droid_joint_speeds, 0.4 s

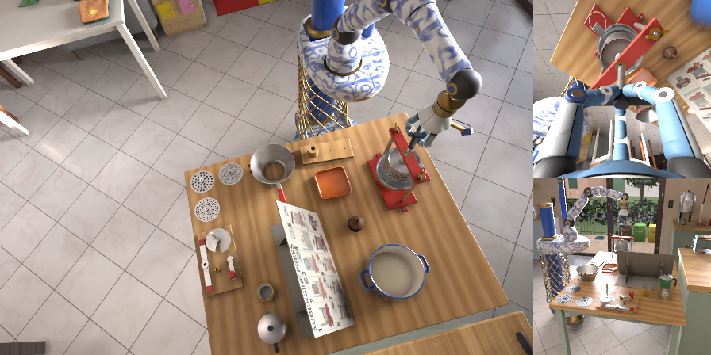R joints -11 32 -4 71 -3 82 85, 572 51 347, -6 -10 -99, 23 -97 9, 16, tips 0 -13 143, 10 4 142, -22 9 146. Torso joints 563. Base. Camera 1011 -451 1264, -43 1 -90, 24 97 -11

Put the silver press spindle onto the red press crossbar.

[-0.01, 0.00, 0.00, 0.08, -0.01, -0.10, 0.01, 0.99, 0.000, 0.000, 0.000, 0.000, 0.002, 0.004, 0.000, 0.000, 0.000, 0.000, 0.000, 0.000, 0.000]
